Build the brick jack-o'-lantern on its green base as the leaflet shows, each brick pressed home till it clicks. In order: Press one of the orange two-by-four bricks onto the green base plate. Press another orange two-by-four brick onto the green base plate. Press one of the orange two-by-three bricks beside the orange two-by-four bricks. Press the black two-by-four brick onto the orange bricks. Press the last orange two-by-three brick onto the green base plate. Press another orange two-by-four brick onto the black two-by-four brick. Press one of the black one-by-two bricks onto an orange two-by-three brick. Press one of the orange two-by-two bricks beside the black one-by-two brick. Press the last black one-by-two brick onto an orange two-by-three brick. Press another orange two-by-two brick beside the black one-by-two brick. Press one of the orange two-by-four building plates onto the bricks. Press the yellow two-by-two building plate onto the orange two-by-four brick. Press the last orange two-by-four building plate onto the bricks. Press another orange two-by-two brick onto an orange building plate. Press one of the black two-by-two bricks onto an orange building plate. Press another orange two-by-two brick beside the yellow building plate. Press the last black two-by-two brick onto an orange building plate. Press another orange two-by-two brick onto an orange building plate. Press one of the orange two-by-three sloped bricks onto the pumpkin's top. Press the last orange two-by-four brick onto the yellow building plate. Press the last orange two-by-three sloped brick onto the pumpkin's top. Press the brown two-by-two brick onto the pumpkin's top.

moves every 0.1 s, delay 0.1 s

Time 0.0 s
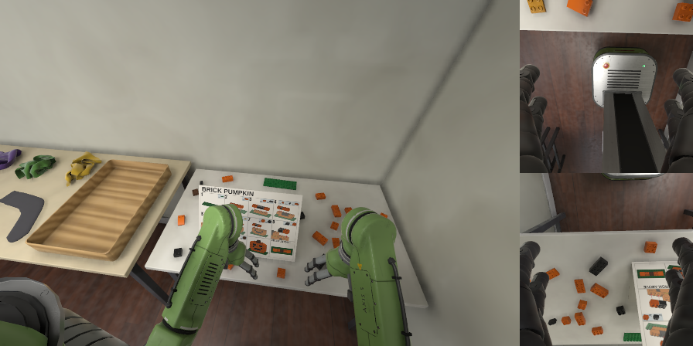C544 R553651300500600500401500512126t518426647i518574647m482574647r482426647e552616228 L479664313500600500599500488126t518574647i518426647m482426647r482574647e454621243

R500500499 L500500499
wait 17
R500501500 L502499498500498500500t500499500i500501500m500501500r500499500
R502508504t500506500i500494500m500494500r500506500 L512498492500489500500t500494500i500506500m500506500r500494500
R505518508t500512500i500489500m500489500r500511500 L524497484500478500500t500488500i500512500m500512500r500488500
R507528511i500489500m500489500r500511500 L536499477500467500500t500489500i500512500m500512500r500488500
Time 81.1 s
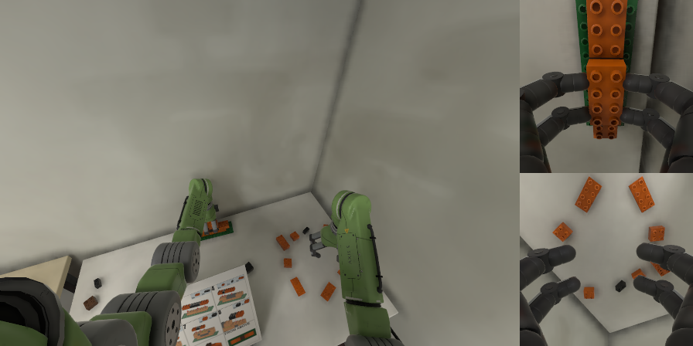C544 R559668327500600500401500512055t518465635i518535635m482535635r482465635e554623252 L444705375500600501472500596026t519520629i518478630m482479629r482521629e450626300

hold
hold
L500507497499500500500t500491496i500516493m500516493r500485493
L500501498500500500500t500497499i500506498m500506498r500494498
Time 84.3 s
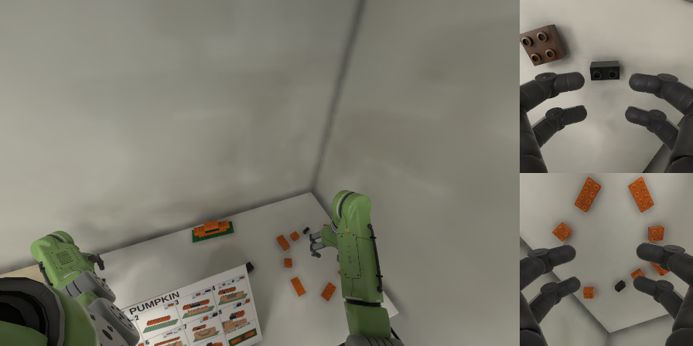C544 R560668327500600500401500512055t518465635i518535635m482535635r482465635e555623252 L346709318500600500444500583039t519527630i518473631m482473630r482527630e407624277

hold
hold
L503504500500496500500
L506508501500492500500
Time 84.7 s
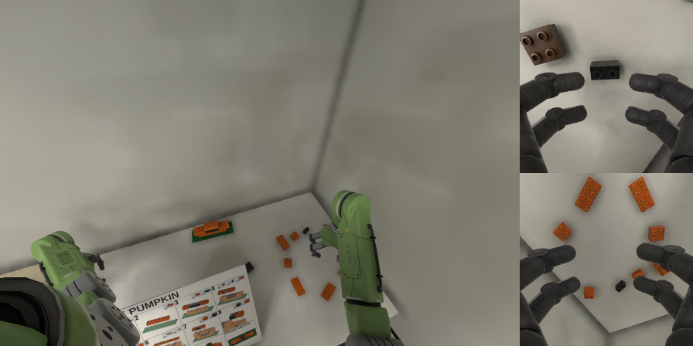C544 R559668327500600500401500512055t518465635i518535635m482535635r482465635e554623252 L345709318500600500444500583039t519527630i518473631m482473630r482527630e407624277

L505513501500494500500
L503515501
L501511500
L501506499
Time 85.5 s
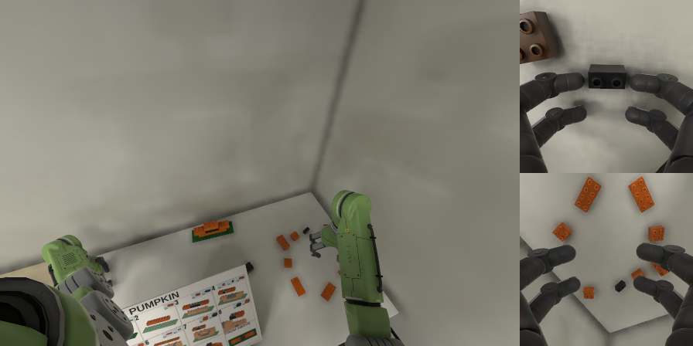C544 R559668327500600500401500512055t518465635i518535635m482535635r482465635e554623252 L347716319500600500438500578039t519527630i518473631m482473630r482527630e405623279

Lt500497500i500503500m500503500r500498500
L501499499t500491500i500508500m500508500r500492500
L501500498t500488500i500512500m500512500r500488500
Lt500495500i500505500m500505500r500494500
Lt500499498i500507496m500505497r500495497
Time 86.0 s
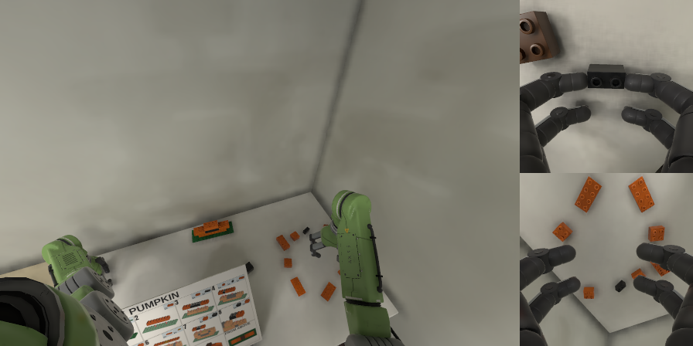C544 R559668327500600500401500512055t518465635i518535635m482535635r482465635e554623252 L347716319500600500438500579028t519521631i518477631m482479630r482521630e405623278

Lt500494495i500516491m500510493r500490493
Lt500489493i500521487m500516490r500485490
Li500519490m500513493r500488493
L500497499t500484493i500523489m500511496r500489496
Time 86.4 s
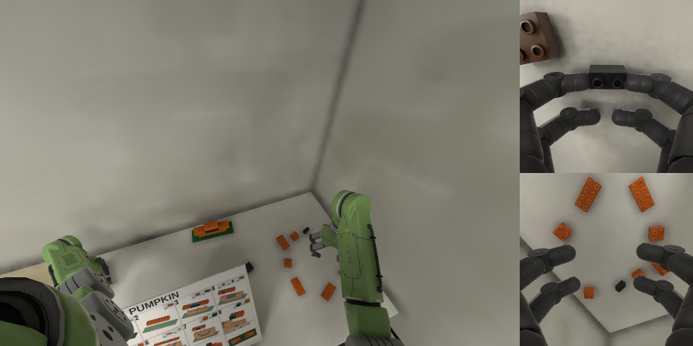C544 R559668327500600500401500512055t518465635i518535635m482535635r482465635e554623252 L347716319500600500438500579026t519521630i518479629m482490625r482511625e405623278

L501492499m500507499r500493499
L505486502m500507498
L528481514500502500500
L552478526500505500500t499486492i500522488m500506496r500494497
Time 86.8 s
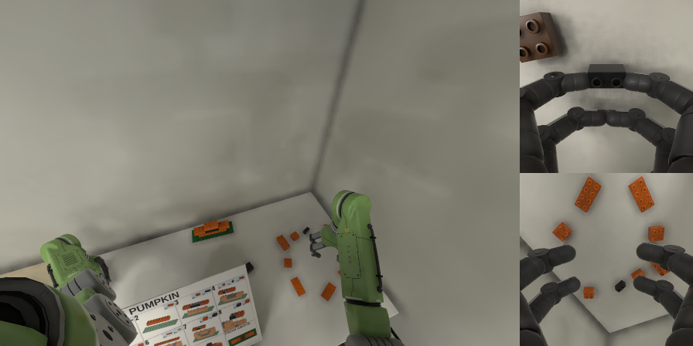C544 R559668327500600500401500512055t518465635i518535635m482535635r482465635e555623252 L347714319500600500438500579026t519520631i518479631m482494625r482507625e407625277

L562480529500506500500t499487494i500520490m500504498r500496498
L558483528500505500500t499488494i500519491m500502498r500498499
L555486527500505499500t500489494i500518491m500501499r500499499
L554487527500505499500t500490495i500517493
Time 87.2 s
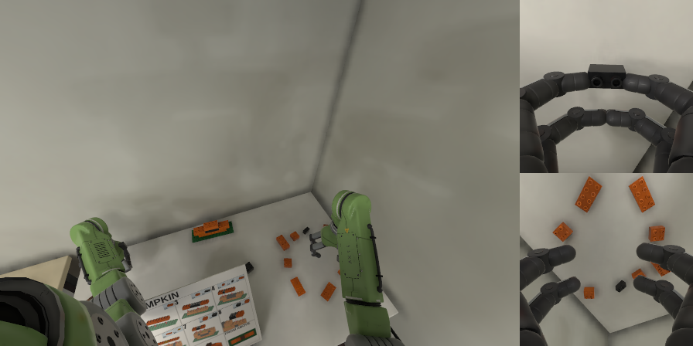C544 R559668327500600500401500512055t518465635i518535635m482535635r482465635e554623252 L369705331499600500444499583026t518520631i518479631m482494625r482507625e423632276

L555488527500505499500i500516493m500499500r500501500
L555488527500506499500t500491496i500515493r500501501
L555489527500506499500
L555489528500505499500
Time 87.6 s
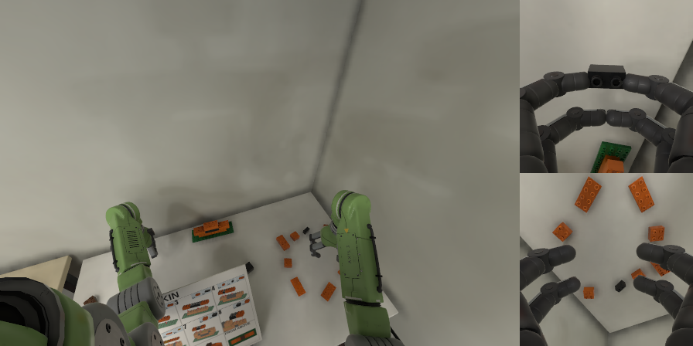C544 R559668327500600500401500512055t518465635i518535635m482535635r482465635e554623252 L392700343499600500451500587026t518520631i518479631m482493625r482508625e434634278

L556491528500505499500
L555491528501505499500
L554492527501505499500
L554492527500505500500
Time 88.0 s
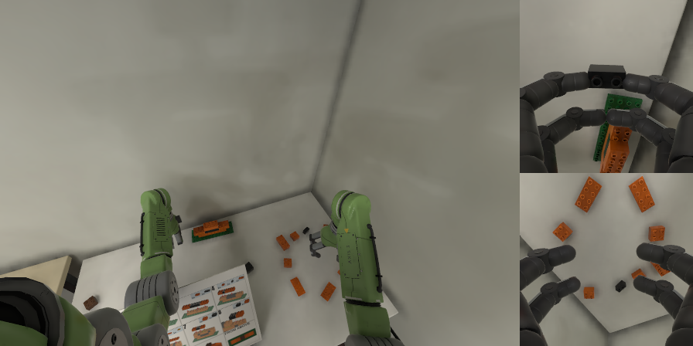C544 R559668327500600500401500512055t518465635i518535635m482535635r482465635e554623252 L415697356499600500457500590026t518521631i518479631m482493625r482508626e441632282

L555494527500505500500
L555495527500505499500
L555498527501506499500
L553501526501505499500
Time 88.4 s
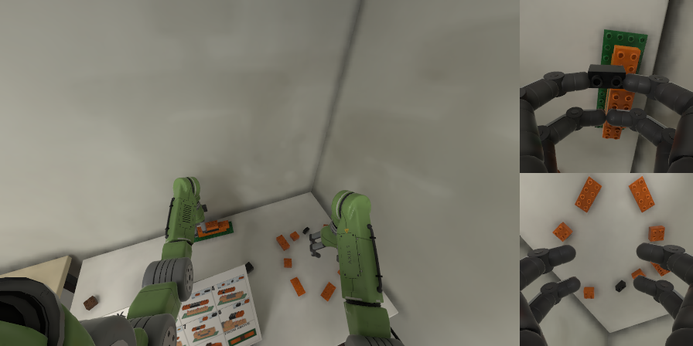C544 R559668327500600500401500512055t518465635i518535635m482535635r482465635e554623252 L438694368499600499464500593026t518521631i518479631m482493625r482508626e449629291

L545506522501504499500
L534508516501503499500
L518507508501502500500
L506504502
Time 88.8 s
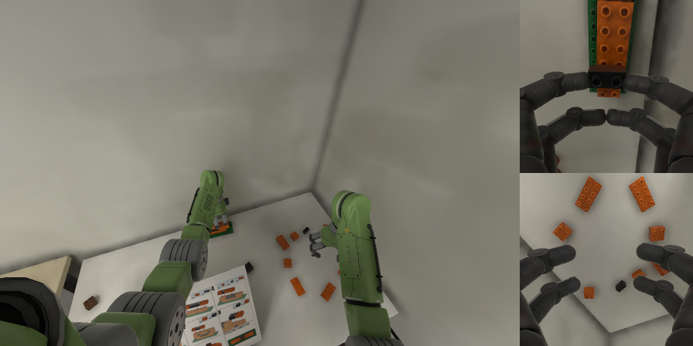C544 R559668327500600500401500512055t518465635i518535635m482535635r482465635e554623251 L457697378500600499470500595026t518521631i518479631m482493625r482508626e456624301

hold
L499500499
L499500499
hold
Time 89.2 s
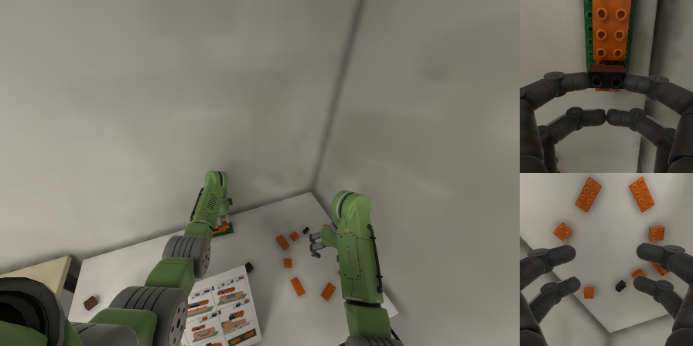C544 R559668327500600500401500512055t518465635i518535635m482535635r482465635e554623252 L459698379499600500471500596026t518521631i518479631m482493625r482508626e457623302

hold
hold
L500499500500500499500
L501500501
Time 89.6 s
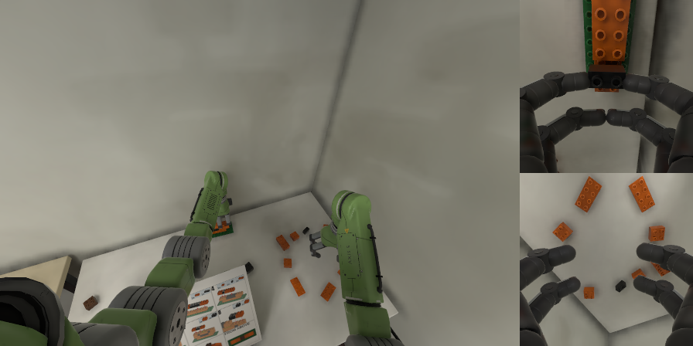C544 R559668327500600500401500512055t518465635i518535635m482535635r482465635e554623252 L459698379500600500471500596026t518521631i518479631m482493625r482508626e457623302

L500505500
L499510499
L498510498
L498508498i499515493
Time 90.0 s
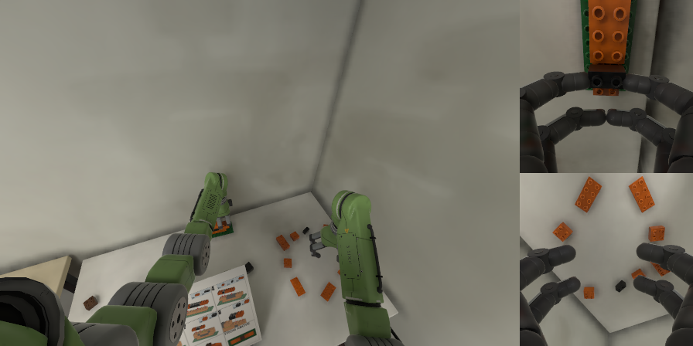C544 R559668327500600500401500512055t518465635i518535635m482535635r482465635e554623252 L459701379500600500471500596026t518521631i518479631m482493625r482508626e456623303

L499506498i499515493
L499505499i499515493
L500506499i499515493
L500508498i499515493
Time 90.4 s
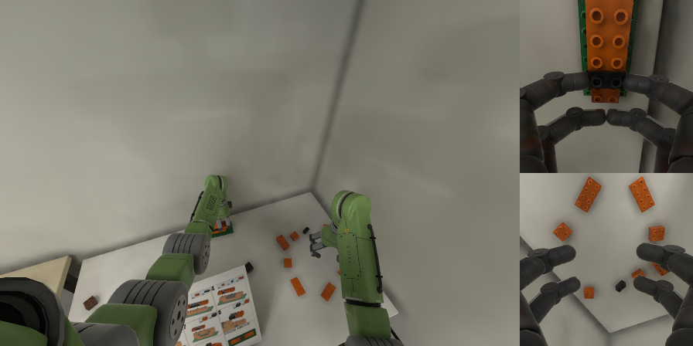C544 R559668327500600500401500512055t518465635i518535635m482535635r482465635e554623252 L458704379500600500471500596026t518520631i518479631m482493625r482508626e456623304

L500507498t501491495i499515493
Lt500490495i498516493m500501500r500499499
Lt500490495i498518492m500503499r500498498
Lt500489495i498519492m500504498r500496498
Li498519491
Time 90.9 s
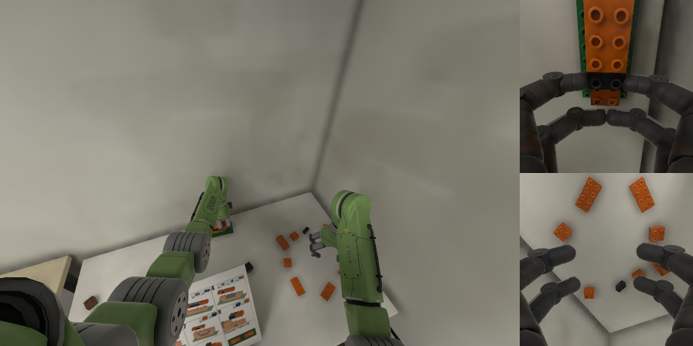C544 R559668327500600500401500512055t518465635i518535635m482535635r482465635e554623252 L458705380500600500471500596026t518520630i518478630m482494625r482508625e456622305

L500501498i498519492
L500499498i498519492m500502499r500498499
L502499497i498518492
L504499495501499500500i498518492m500501499
L507499490501497500500t500490495i498517492r500499499
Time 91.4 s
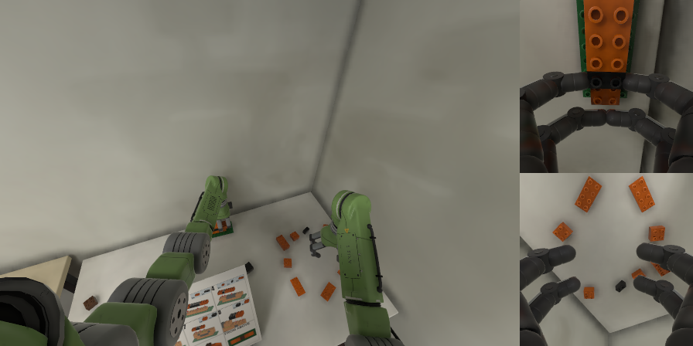C544 R559668327500600500401500512055t518465635i518535635m482535635r482465635e554623252 L459705379500600500471500596026t519520630i518479631m482494625r482507625e456623304

L510499486500496500500i498517493m500501500
L513499485500497500500t500491496i498516493m500500501r500501500
L513499486500497500500i498516493
L510500489500497500500i498516493
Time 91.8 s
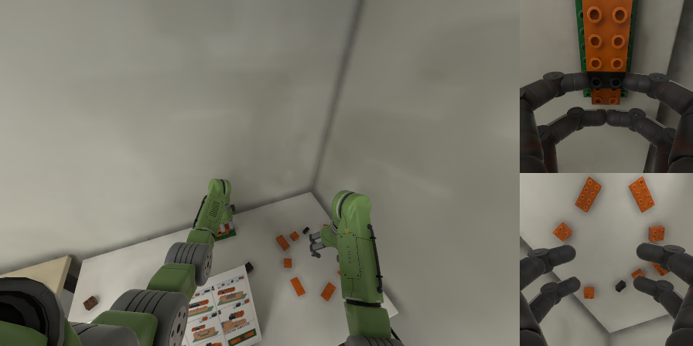C544 R559668327500600500401500512055t518465635i518535635m482535635r482465635e554623252 L463705375500600501467499594026t519520630i518478631m482494625r482507625e458627298

L507500492500498500500i498516493m500500499
L504500495i499516493r500499500
L501500497i499516493
Li499516493
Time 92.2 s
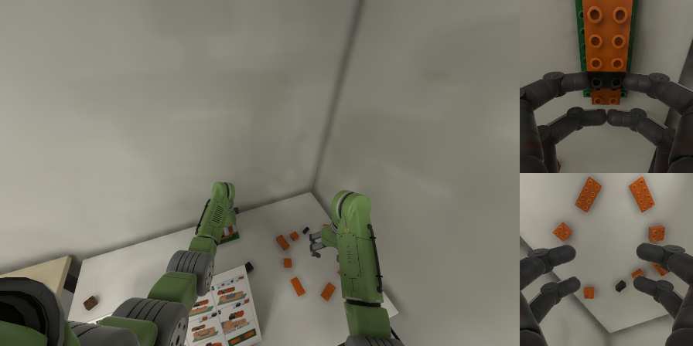C544 R559668327500600500401500512055t518465635i518535635m482535635r482465635e554623252 L466705372500600501464499593026t519520630i518479631m482493625r482508625e459629295

Li499516493m500501500
Lt500492497i499513495
Lt500497499i500505499m500501500
Lt500501500i500500501m500499500r500501500
L500499499t500501500i500499500m500498500r500502500
Lt500502500i500498500m500497500r500503500
Lt500502499i500498499m500497500r500503500
L500497499t500505499i500495499m500492501r500508501
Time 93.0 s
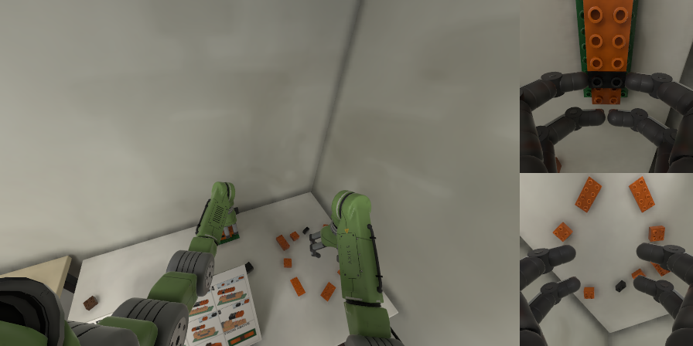C544 R559668327500600500401500512055t518465635i518535635m482535635r482465635e554623252 L466705371500600501464499593031t519523631i518477631m482491626r482510626e459629295

L500487499t500509501i500490501m500483503r500516503
L500475498500499500500t500511504i500486509m500478508r500522508
L504468491500496500500t499508504i500489508m500481508r500518508
L508465482499493500500t499504503i500495503m500488506r500512506
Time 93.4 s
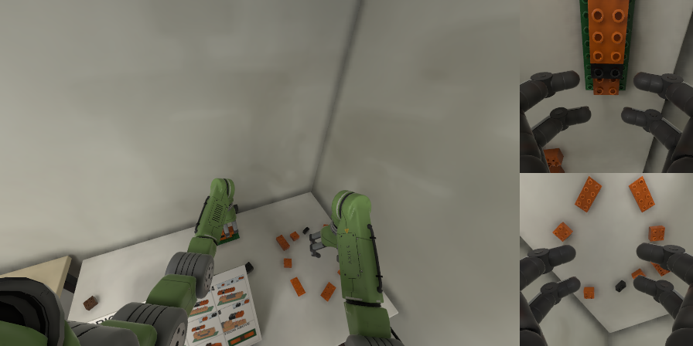C544 R559668327500600500401500512055t518465635i518535635m482535635r482465635e554623252 L466698371500600501463499593052t519533633i518465636m482474631r482527631e459629293

L511462476499490500500i500501498m500494503
L512461474499489500500i500502497
L511466476499490499500
L509475481499492499500m500499500
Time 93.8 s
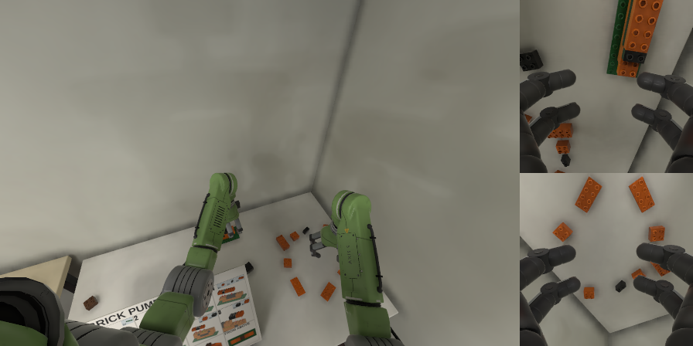C544 R559668327500600500401500512055t518465635i518535635m482535635r482465635e554623252 L471682361500600501450499587055t518535635i518464636m482465635r482535635e460631286

Re500501501 L505486489498495500500e502492496
L502495496
hold
hold
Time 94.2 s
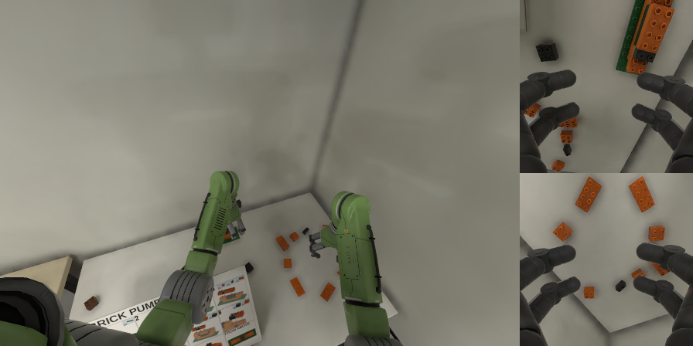C544 R559669327500600500401500512055t518465635i518535635m482535635r482465635e554624252 L473678358500600500445500584055t518535635i518464635m482465635r482535635e461630282

hold
hold
hold
R499499498 L499499498
hold
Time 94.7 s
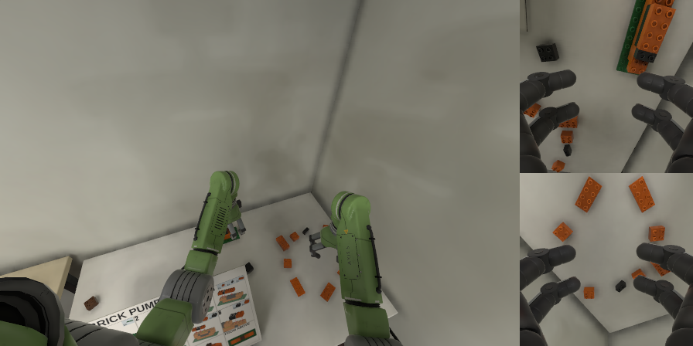C544 R559669327500600500401500512055t518465635i518535635m482535635r482465635e554624252 L473678358500600500445500584055t518535635i518464635m482465635r482535635e461630283

hold
hold
R500499499 B500501503
B500505512
B501510524
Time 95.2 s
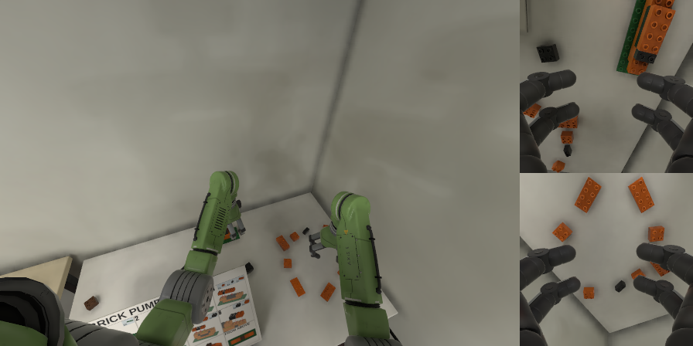C544 R559669327500600500401500512055t518465635i518535635m482535635r482465635e554624252 L472678357500600500445500584055t518535635i518464635m482465635r482535635e460630282

B501514537
B501518549
B501523560
B501526567
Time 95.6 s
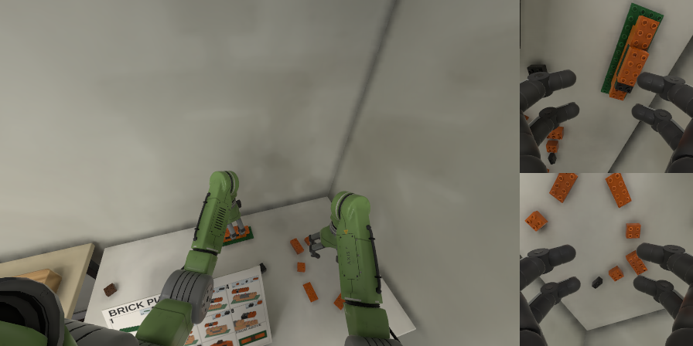C544 R558669327500600500401500512055t518465635i518535635m482535635r482465635e553624252 L472678357500600500445500584055t518535635i518464635m482465635r482535635e459630282

B501528573
B501529576
B501529578
B500528576
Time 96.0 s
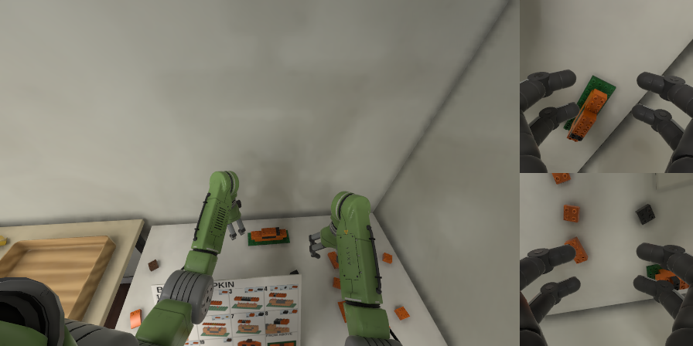C544 R559669326500600500401500512055t518465635i518535635m482535635r482465635e554624251 L472678357500600500445500584055t518535635i518464635m482465635r482535635e460630282

B500527573
B501525567
B501522559
B501519549
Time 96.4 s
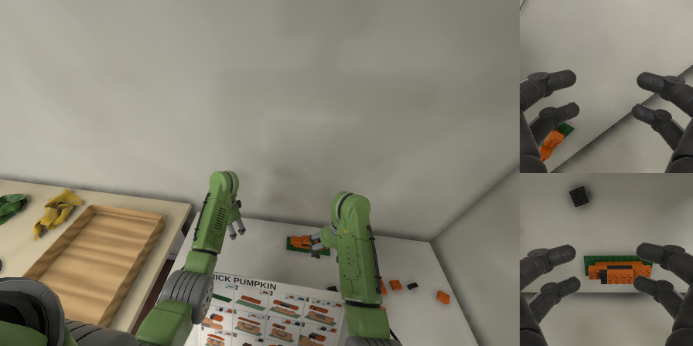C544 R559668326500600500401500512055t518465635i518535635m482535635r482465635e554624251 L473678357501600500445501584055t518535635i518464635m482465635r482535635e461630282

R502500499 B501514538
L502499499 B501509525
B500504512
hold
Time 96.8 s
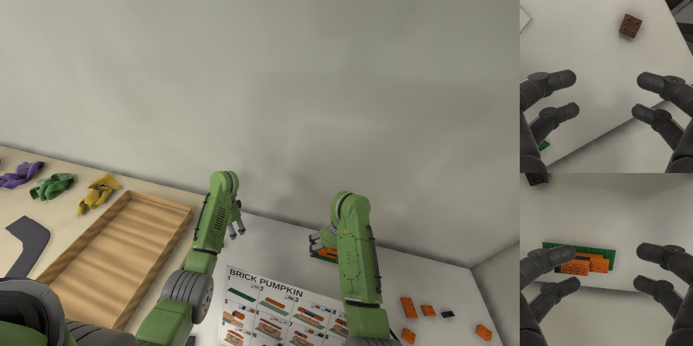C544 R559668327500600500401500512055t518465635i518535635m482535635r482465635e555624251 L473679357501600500445501584055t518535635i518464635m482465635r482535635e462630282

hold
hold
hold
hold
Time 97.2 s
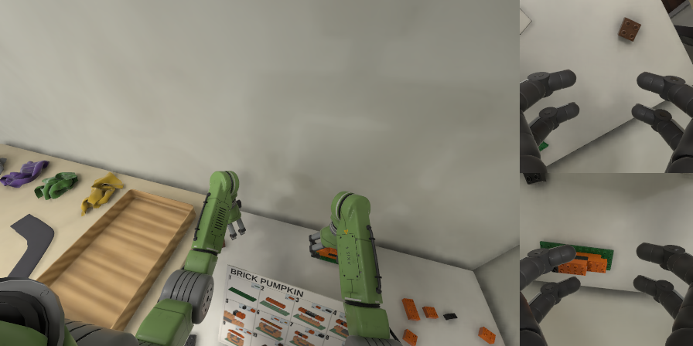C544 R559669327500600500401500512055t518465635i518535635m482535635r482465635e553624252 L472678358500600500445500584055t518535635i518464635m482465635r482535635e460630283

R514502494500507500500
R531505488500514500500
R547510483500520500500
R555514481500524500500
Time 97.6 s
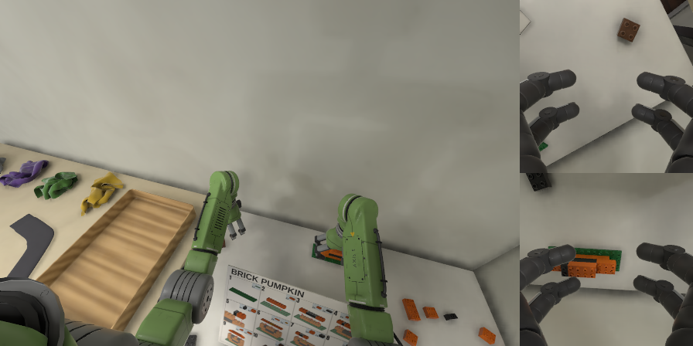C544 R565670324500600500402500522055t518465635i518535635m482535635r482465635e555625250 L473679357500600500445501584055t518535635i518464635m482465635r482535635e461630282

R558517480500526499500
R559519480500526499500
R558520480500526499500
R557520480500526499500
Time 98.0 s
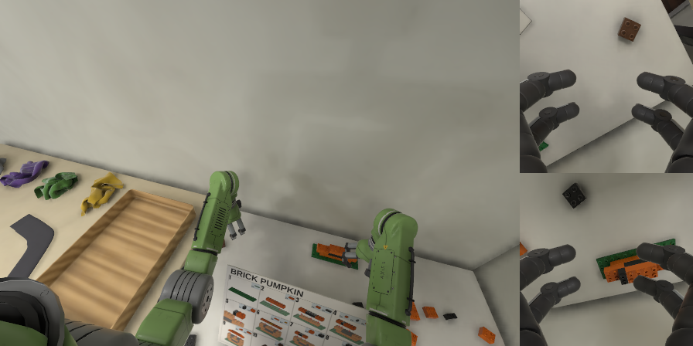C544 R589677317499600500417499555055t518465635i518535635m482535635r482465635e559629248 L472678358500600500445500584055t518535635i518464635m482465635r482535635e460630283

R557521480500526499500
R557523481500526499500
R557524481500525499500
R557525480500525498500e524501508
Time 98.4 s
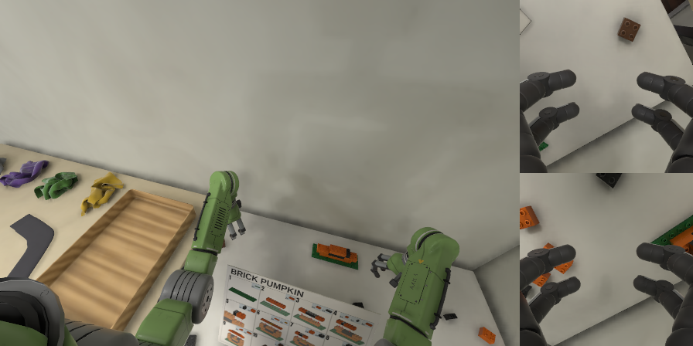C544 R613686309499600500443499582055t518465635i518535635m482535635r482465635e566633249 L472678358500600500445500584055t518535635i518464635m482465635r482535635e460630282

R556526480500525498500
R555526481500525498500
R555527481500525499500
R553527482500524499500
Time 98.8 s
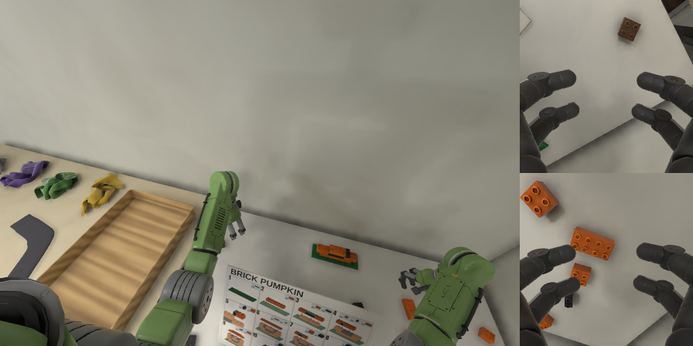C544 R637698301499600500477500597055t518465635i518535635m482535635r482465635e578634253 L472679358500600500445500584055t518535635i518464635m482465635r482535635e460630282

R545524485500520498500
R534519489501515498500
R518510494501508498500
R505502498
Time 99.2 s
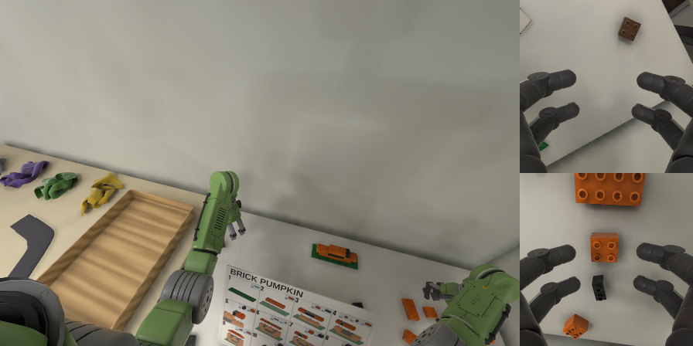C544 R656709295499600500506500600055t518465635i518535635m482535635r482465635e592631256 L472679357500600500445500584055t518535635i518464635m482465635r482535635e460630282

hold
hold
R499499500500500500500
hold
